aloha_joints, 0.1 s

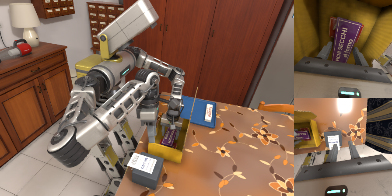R joints 87 67 -59 129 93 -114 49, 350 -287 296, 19 -14 -97, 16 -97 17, 34. L joints 70 15 -91 98 69 -87 -7, 376 -2 48, 0 0 -100, -100 2 0, 66. Torso joints 408. Base. Camera 464 -735 751, -25 80 -54, 94 33 4
[1.216, 0.266, -1.583, 1.713, 1.212, -1.518, -0.130, 0.60, 1.513, 1.171, -1.029, 2.257, 1.621, -1.994, 0.864, 0.31, 0.408, 0.000, 0.000, 0.000]

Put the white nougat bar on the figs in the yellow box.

[1.296, 0.287, -1.539, 1.773, 1.299, -1.579, -0.107, 0.60, 1.513, 1.171, -1.029, 2.257, 1.621, -1.995, 0.864, 0.31, 0.408, 0.000, 0.000, 0.000]
